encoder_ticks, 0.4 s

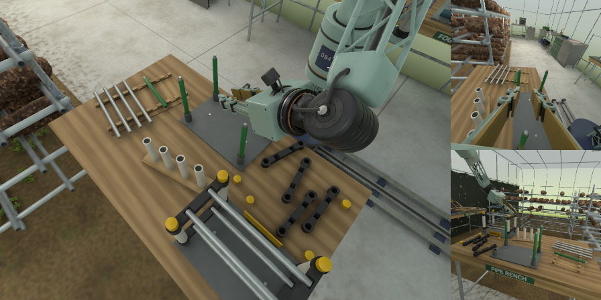R joints -17 54 70 -48 92 -47, 897 7 315, -17 -83 -53, -98 19 0, 34. Torso joints 150. Camera 1248 312 777, -39 -36 -85, -69 72 1
1851,2664,2846,1502,3095,1517,34,150

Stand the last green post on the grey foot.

1980,2567,2926,1613,2901,1405,34,150
